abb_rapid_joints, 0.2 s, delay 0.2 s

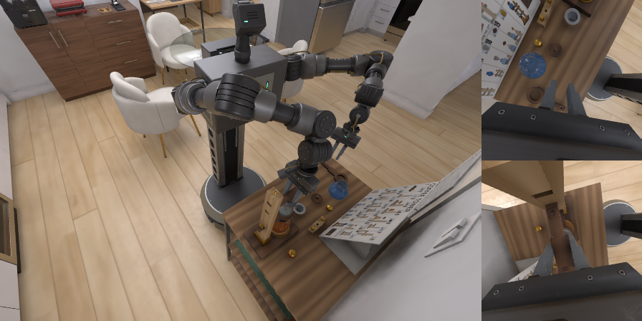R joints 122 -1 -124 85 -71 33 74, 553 -97 292, 1 -18 -98, -100 -8 0, 33. L joints 101 57 -102 124 -62 6 -92, 461 263 205, 11 -36 -93, -94 -33 1, 21. Torso joints 716. Base. Camera 795 -466 953, -54 34 -77, 52 86 2
T_ROB_R: MoveAbsJ [122.5,-0.7,-123.9,84.9,-71.0,33.1,74.3], vmax, fine, tool0;
T_ROB_R: g_MoveTo 33.1;
T_ROB_L: MoveAbsJ [101.3,56.8,-102.1,123.7,-62.4,5.6,-92.5], vmax, fine, tool0;
T_ROB_L: g_MoveTo 20.7;
Set_torso [716.0];
Set_base [0.0,0.0,0.0];

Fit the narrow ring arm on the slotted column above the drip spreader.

T_ROB_R: MoveAbsJ [122.6,0.9,-124.2,86.1,-71.0,32.4,73.7], vmax, fine, tool0;
T_ROB_R: g_MoveTo 24.7;
T_ROB_L: MoveAbsJ [101.3,56.8,-102.1,123.7,-62.5,5.6,-92.4], vmax, fine, tool0;
